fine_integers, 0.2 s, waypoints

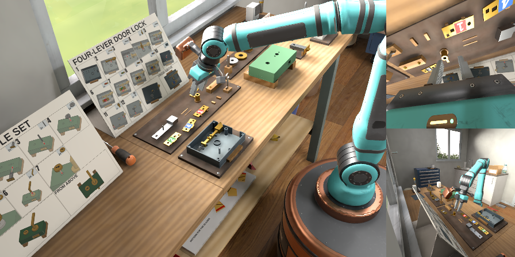R 571 341 925, 34 9 -94, -8 99 6, 36. Camera -285 1117 1737, 57 -50 -65, -69 -72 -5
57115,34125,92528,-1000,27917,1064,3600

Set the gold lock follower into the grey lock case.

58475,32651,91372,-2493,27821,430,3600
